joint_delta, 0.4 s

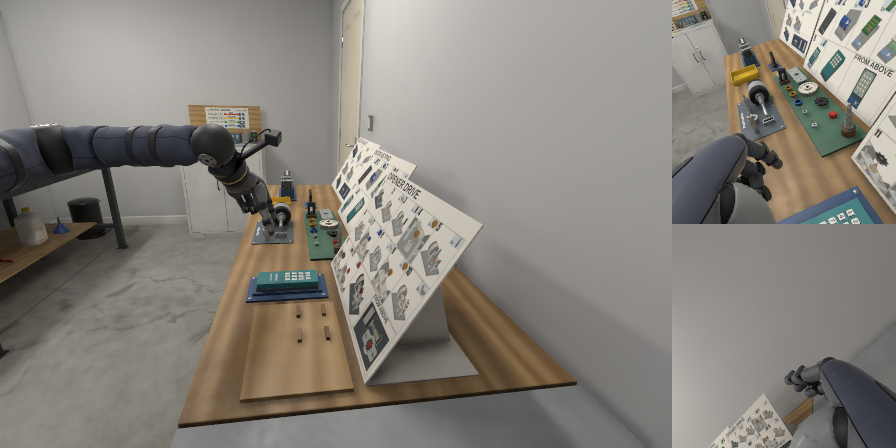R joints 28 53 -12 140 65 -34 104, 434 -93 347, 5 100 6, 100 -5 4, 96, tips 15 -12 123, 21 106 124, 4 106 125, -13 107 122, -28 104 102. L joints 53 97 -50 100 53 -86 115, 431 665 168, 37 7 -93, 22 -98 1, 59, tips 15 4 124, 15 -97 125, 6 -43 74, -10 -40 66, -21 -39 60. Torso joints 661. Camera 629 -11 409, -7 94 -34, 100 8 2

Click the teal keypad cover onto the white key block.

R501500500500500499500500 L513503496502503494493501t500500500i500499500m500500500r500500500l499500499
